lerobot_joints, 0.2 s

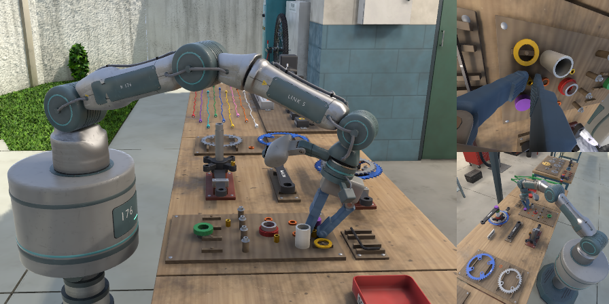R joints 11 65 47 -5 86 -107, 688 -148 15, -32 -4 -95, -94 -12 32, 11. Torso joints 159. Base. Camera 756 -1114 513, -25 92 -32, 97 26 0
{"j1.pos": 10.7, "j2.pos": 65.3, "j3.pos": 47.0, "j4.pos": -5.4, "j5.pos": 85.6, "j6.pos": -106.6, "grip.pos": 12, "t1.pos": 158.6, "forward.pos": 0.0, "left.pos": 0.0, "turn_left.pos": 0.0}

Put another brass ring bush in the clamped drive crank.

{"j1.pos": 10.7, "j2.pos": 65.3, "j3.pos": 47.1, "j4.pos": -5.4, "j5.pos": 85.6, "j6.pos": -106.7, "grip.pos": 9, "t1.pos": 158.6, "forward.pos": 0.0, "left.pos": 0.1, "turn_left.pos": 0.0}
